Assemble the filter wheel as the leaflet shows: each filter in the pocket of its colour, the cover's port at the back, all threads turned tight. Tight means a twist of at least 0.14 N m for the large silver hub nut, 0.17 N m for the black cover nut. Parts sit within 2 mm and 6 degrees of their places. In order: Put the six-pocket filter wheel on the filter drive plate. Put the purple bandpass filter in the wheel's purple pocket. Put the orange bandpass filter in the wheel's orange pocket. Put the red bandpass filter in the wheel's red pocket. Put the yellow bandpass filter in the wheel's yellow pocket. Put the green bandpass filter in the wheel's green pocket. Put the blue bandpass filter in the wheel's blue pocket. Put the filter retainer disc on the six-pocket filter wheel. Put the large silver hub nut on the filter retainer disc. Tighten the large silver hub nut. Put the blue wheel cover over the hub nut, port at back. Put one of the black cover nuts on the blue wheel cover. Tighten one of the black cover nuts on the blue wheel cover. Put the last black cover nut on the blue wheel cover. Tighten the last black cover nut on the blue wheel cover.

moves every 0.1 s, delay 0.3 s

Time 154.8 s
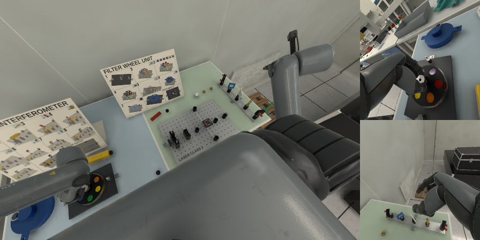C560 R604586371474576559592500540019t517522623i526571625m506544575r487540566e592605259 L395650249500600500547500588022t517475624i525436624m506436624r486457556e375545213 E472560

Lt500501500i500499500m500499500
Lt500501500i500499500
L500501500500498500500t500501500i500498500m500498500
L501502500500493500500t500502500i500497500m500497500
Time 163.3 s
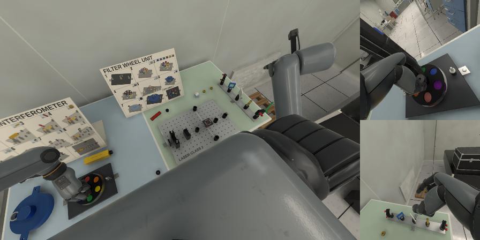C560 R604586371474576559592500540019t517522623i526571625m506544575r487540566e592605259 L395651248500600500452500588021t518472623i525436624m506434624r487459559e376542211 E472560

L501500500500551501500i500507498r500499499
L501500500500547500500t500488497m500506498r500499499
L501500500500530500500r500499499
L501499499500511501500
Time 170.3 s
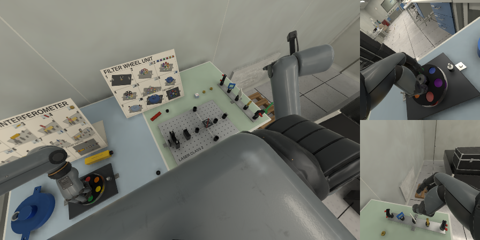C560 R604586371474576559592500540019t517522623i526571625m506544575r487540566e592605259 L396652248500600500431500572034t517479624i526428625m506428625r487460566e376542205 E472560

L499499500501468500500
L500500500501488500500
L500500501
hold
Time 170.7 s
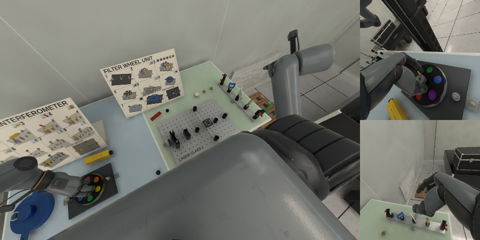C560 R604585371474576559592500540019t517522623i526571625m506544575r487540566e593604260 L396651248500600499400500503034t517478624i526428625m506428625r487460566e379535196 E472560

hold
hold
hold
hold
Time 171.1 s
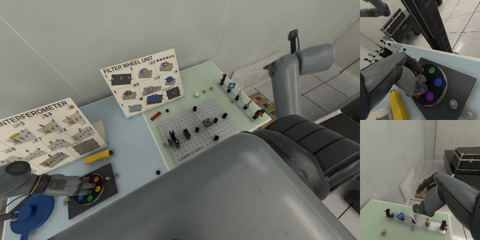C560 R604585371474576559592500540019t517522623i526571625m506544575r487540566e593604260 L396651248500600500400500498034t517478624i526428625m506428625r487460566e379535196 E472560

hold
hold
L500500500500502500500t500495500i500505500m500505500
L501500500500503500500
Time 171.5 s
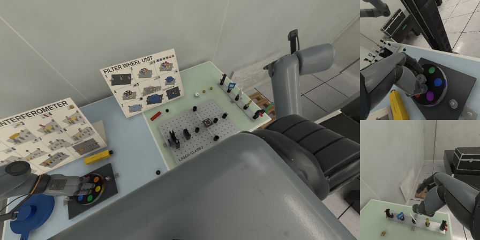C560 R604585371474576559592500540019t517522623i526571625m506544575r487540566e593604260 L396651248500600500400500499034t517478624i526428625m506428625r487460566e379535196 E472560

L500499500500503500500t500495500m500505500
L500499500500504500500t500498500i500502500m500502500
L500500500500504500500t501494499i500502500m500502499
L500500500500503500500t501487496i500506498m500506497r500500497
L500500500500503500500t501489497i500504499m500504498
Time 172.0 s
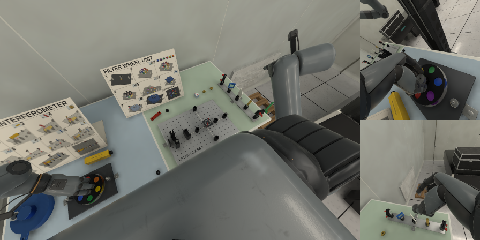C560 R604585371474576559592500540019t517522623i526571625m506544575r487540566e593604260 L396651248500600500400500503025t517474624i525432625m506433625r487460566e379536197 E472560

L501500500500507500500t501489497i500505499m500504499r500500497
L501499500500524500500t501487496i500506498m500505498r500500497
L501500500499541500500t501484496i499507498m500506498r500500497
L500500500499549501500t501482495i499508498m500507498r500500497e494512526
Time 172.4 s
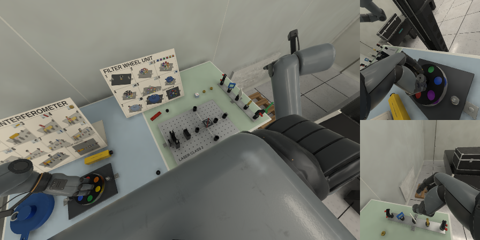C560 R604585371474576559592500540019t517522623i526571625m506544575r487540566e593604260 L396651249500600500400500509022t517472623i525433624m506434624r487460564e378536198 E472560

Re499499499 L501499501500552501500t502480494i499508498m500508497r500500497
L501500500500552501500t502480493i499509497e497509522
Re501502501 L501499500499552501500t501481494r500499498
L501500500499552501500t501482494r500499498e500506518
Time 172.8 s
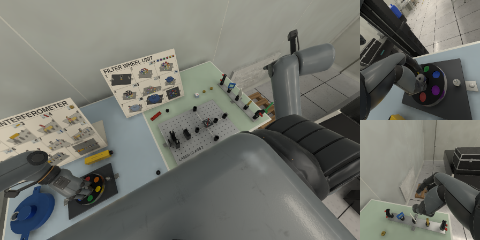C560 R604587371474577559592500540019t517522623i526571625m506544575r487540566e593605259 L396652248500600500423500564021t517471623i525434624m506434624r487460560e376543207 E472560

L501499500500552501500t501483495i499508498
L501500500500552500500m500507497r500499499
L501500500499548501500
L501499500500530501500
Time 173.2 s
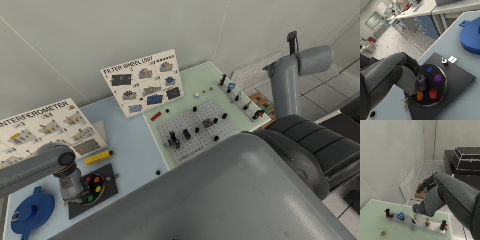C560 R604586371474577559592500540019t517522623i526571625m506544575r487540566e593604259 L396651249500600500491500600020t517471623i525434624m506435624r487459558e375544213 E472560

L500499500500511500500
hold
hold
hold
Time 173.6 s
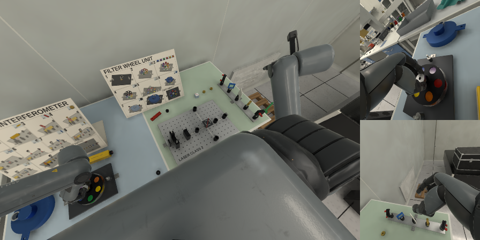C560 R604586371474576559592500540019t517522623i526571625m506544575r487540566e593605259 L396651249500600500545500589021t517471623i525434624m506435624r487458557e375546214 E472560

hold
Lt500484495m500507498r500499499
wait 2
L500499499500502500500t500492498i500504499m500504499
L500499499500503500500t501500500i500501500m500501500r500501501
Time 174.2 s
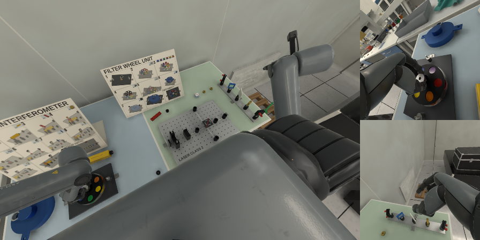C560 R604586371474576559592500540019t517522623i526571625m506544575r487540566e593605259 L396651249500600500546500589021t517471623i525434624m506434624r486458557e375546214 E472560

Lt501501500i500499500m500499500
Lt500501500i500498500m500498500
L500499500500499500500t500501500i500498500m500497500
L500499500500494500500t500502500i500497500m500497500
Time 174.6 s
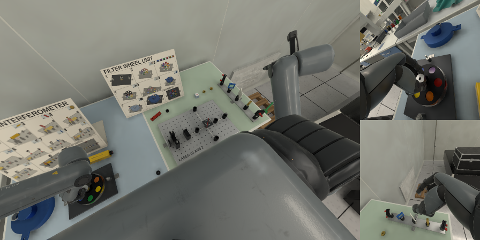C560 R604586371474576559592500540019t517522623i526571625m506544575r487540566e593605259 L396651249500600500548500588023t517473623i525433624m506434624r487458557e375546214 E472560

L499500500500476500500t500503500i500497500
L499500499501459500500i500499500
Re500501500 L500500499501450500500t500501500e500494497
L500500500500448499500t500502500i500499500m500499500r500501504
